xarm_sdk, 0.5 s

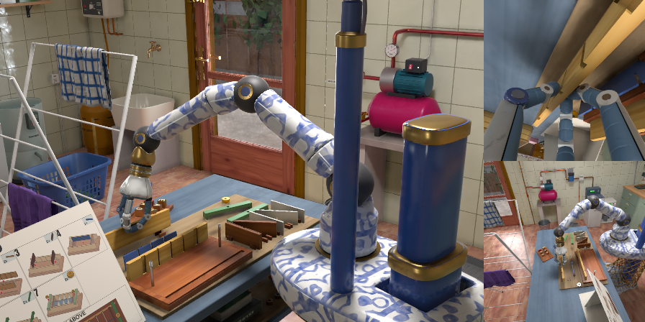R 550 346 82, -7 35 -94, -98 -19 0, 7, tips 0 -15 147, 7 7 143, -6 7 144. Base. Camera -812 1000 785, 75 -58 -33, -62 -78 -2
arm.set_servo_cartesian([549.5, 346.4, 81.9, 179.9, 20.7, -79.2])
arm.set_gripper_position(41)
arm.move_thumb(0.0, -15.5, 146.6)
arm.move_index(6.6, 6.8, 143.3)
arm.move_middle(-6.4, 6.9, 143.7)
base.move(0.0, 0.0, 0.0)

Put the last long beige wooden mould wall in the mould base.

arm.set_servo_cartesian([548.6, 346.3, 86.4, 179.9, 20.7, -79.2])
arm.set_gripper_position(0)
arm.move_thumb(0.0, -1.5, 139.7)
arm.move_index(1.6, -2.2, 139.3)
arm.move_middle(-1.4, -3.1, 138.7)
